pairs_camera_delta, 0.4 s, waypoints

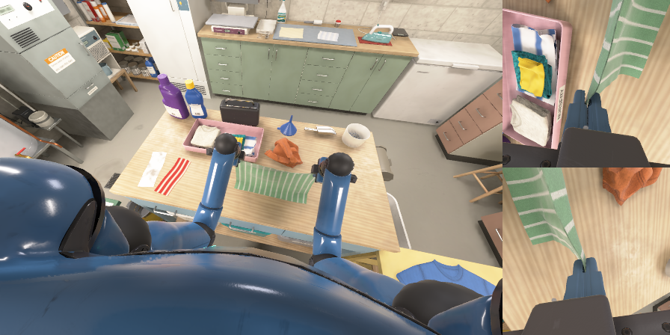R 286 30 730, 8 17 98, 21 -97 15, 2. L -64 -38 775, 8 17 98, -20 97 -15, 5. Base. Camera 851, 0 -53 -85

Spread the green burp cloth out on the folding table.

R: position x=+7 y=-10 z=+36 rotation rx=-4.4 ry=-0.8 rz=+0.5 grip=-2 | L: position x=+6 y=-10 z=+37 rotation rx=-4.5 ry=-0.8 rz=+0.5 grip=-5 | base forward=+0 left=+0 turn_left=+0.0
